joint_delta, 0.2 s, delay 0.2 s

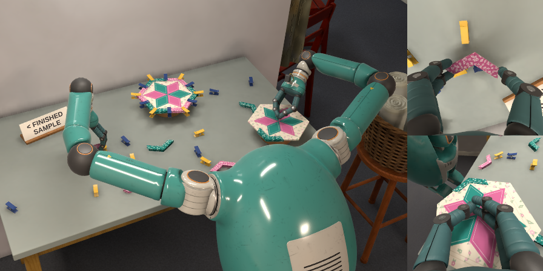R joints 105 97 -79 97 155 -89 -2, 412 -266 900, -42 71 -57, 90 42 -13, 0, tips 0 -6 145, 12 2 146, -12 2 146. L joints 110 82 -71 78 -83 94 78, 586 401 858, 0 1 -100, 56 83 0, 82, tips 0 51 146, 12 -49 147, -12 -47 147. Torso joints 325. Base. Camera -827 734 2182, 65 -36 -67, -45 -89 5

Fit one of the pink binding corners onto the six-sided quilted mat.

R499500500500500501500500t500501499i500500500m500500500 L536452507652515508536485t500490500i500507500m500506500 B500500500
